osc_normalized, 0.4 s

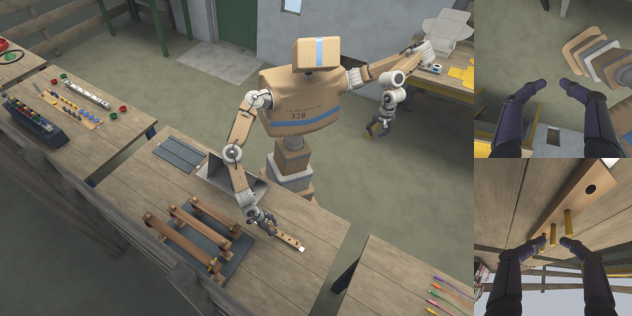R 500 -323 914, 22 54 -82, -93 37 0, 21, tips 0 -19 146, 0 19 147. L 307 261 1204, 2 4 -100, -53 -85 -5, 20, tips 0 19 146, 0 -18 147. Base. Camera 986 -619 2200, -60 15 -79, 29 96 -4

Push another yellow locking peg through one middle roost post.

[0.000, 0.000, 0.000, 0.000, 0.000, 0.000, 0.80, 0.000, 0.025, 0.000, 0.000, -0.032, 0.003, 0.000, 0.000, 0.000, 0.000, 0.000, 0.000, 0.67, 0.000, 0.000, 0.000, 0.000, 0.000, 0.000, 0.000, 0.000, 0.000]
